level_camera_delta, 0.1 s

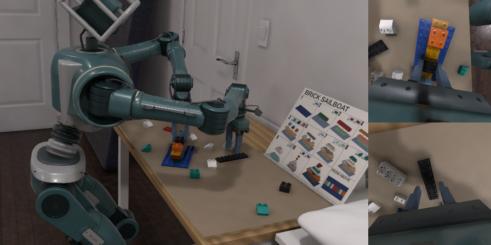R 209 593 1444, 0 100 1, 46 1 -89, 46. L 15 570 1444, 1 100 0, -99 1 15, 31. Base. Camera 650, 2 33 94, 100 -5 0

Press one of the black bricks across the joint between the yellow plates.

R500525500500499501494 L500500501500500500490 B500500500
